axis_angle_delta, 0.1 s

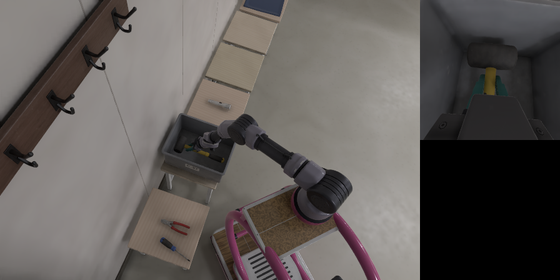R 873 201 552, 38 38 -84, 71 -70 0, 23. Camera 125 545 2287, 38 -25 -89, -42 -91 8

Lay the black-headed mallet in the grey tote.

position: 0.0 0.0 -4.2; rotation: 0.57 -0.76 -0.31 0.4; gripper: 0.1
